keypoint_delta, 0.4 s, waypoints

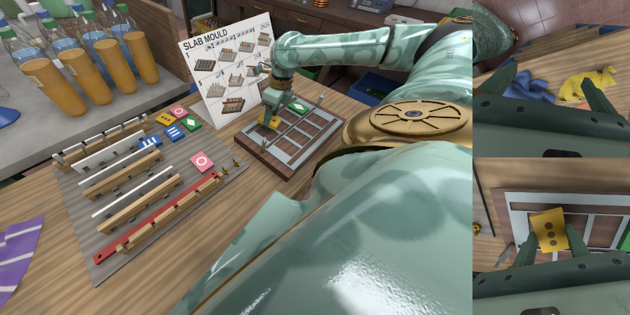R 116 408 463, -6 100 -3, 53 5 85, 48. L -475 299 -424, -1 100 1, -98 -1 -22, 110. Base. Head -48 54. Camera 1311, 0 81 59, 100 0 0

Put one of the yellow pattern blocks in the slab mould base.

R536506516492499522500499485 L500501500
